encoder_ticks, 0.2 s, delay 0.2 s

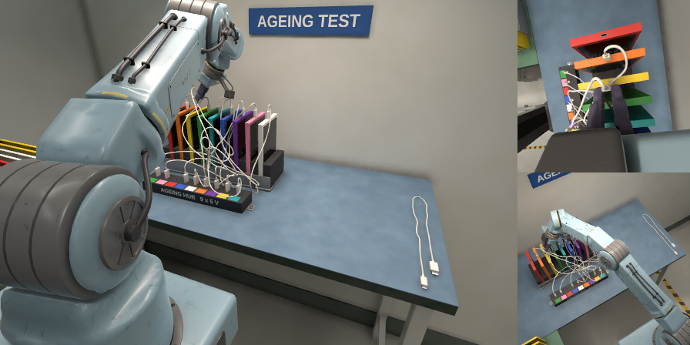R joints -12 62 11 43 3 80 -105, 733 295 1065, 0 57 -82, 100 1 0, 10. Torso joints 593. Camera -77 -248 1271, 82 34 -45, 38 -92 0
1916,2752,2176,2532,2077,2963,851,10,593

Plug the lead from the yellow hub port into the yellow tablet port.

1913,2779,2179,2506,2080,2955,850,0,593
